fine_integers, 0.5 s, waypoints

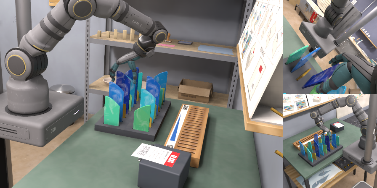R 314 229 163, -1 0 -100, -99 -16 1, 68, tips 13 -1 105, 18 79 105, 4 80 105. Base. Camera 652 -805 498, -23 91 -34, 96 27 8
31446,22861,16291,23957,-20283,-83,6850,1298,-128,10453,1765,7941,10546,353,8023,10520,0,0,0

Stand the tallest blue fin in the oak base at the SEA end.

31394,22852,16026,23964,-20293,-79,5332,1297,981,10453,1763,7198,10546,356,7399,10521,12,-3,-2
